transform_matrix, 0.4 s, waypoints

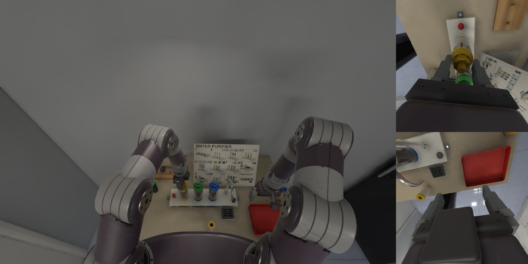R 330 -303 272, 0 0 -100, 0 -100 0, 94. L 435 92 207, -1 0 -100, 97 -26 -1, 49. Base. Camera 25 -1 1015, 71 1 -70, 1 -100 0
right matrix: 1.000 0.000 -0.002 0.330 0.000 -1.000 0.000 -0.303 -0.002 0.000 -1.000 0.272; gripper: 0.094
left matrix: 0.255 0.967 -0.011 0.435 0.967 -0.255 -0.002 0.092 -0.005 -0.010 -1.000 0.207; gripper: 0.049
base: 0.000 0.000 0.000

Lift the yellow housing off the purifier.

right matrix: 1.000 0.000 -0.001 0.330 0.000 -1.000 0.000 -0.303 -0.001 0.000 -1.000 0.272
left matrix: 0.262 0.965 -0.009 0.435 0.965 -0.263 -0.004 0.092 -0.006 -0.008 -1.000 0.207; gripper: 0.027
